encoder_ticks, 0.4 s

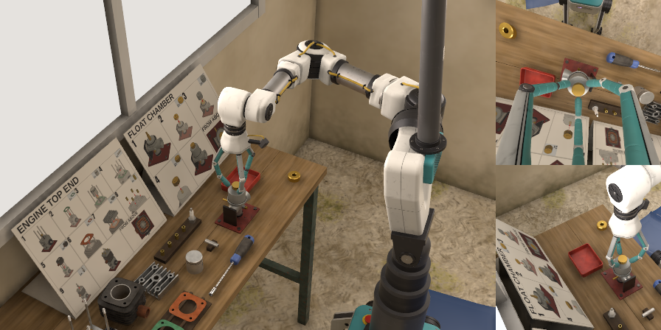R joints 96 25 -82 114 93 -98 21, 522 13 132, 0 0 -100, 37 93 0, 38, tips 0 -25 199, 22 13 200, -22 13 200. Torso joints 265. Camera -106 1427 1544, 29 -70 -65, -93 -38 -1
3144,2332,1117,3346,3107,937,2285,38,0,-25,199,22,13,200,-22,13,200,265

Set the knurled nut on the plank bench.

3144,2332,1117,3345,3108,937,2311,31,0,-20,199,17,10,200,-17,10,200,265
